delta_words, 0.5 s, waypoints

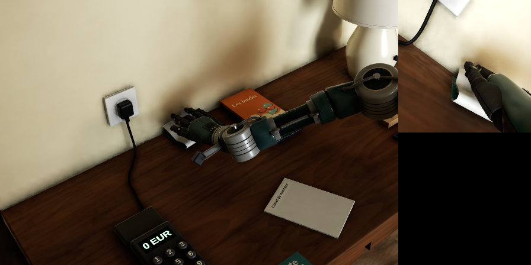R -61 875 1047, -26 89 37, -51 -46 73, 13, tips 55 104 74, 27 144 97, 4 120 123, -18 144 97, -40 123 85. Camera 1758, -3 62 78, 100 6 0

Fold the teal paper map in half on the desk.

R right 1 down 11 near 1t500500500i500500500m500500500r500500500
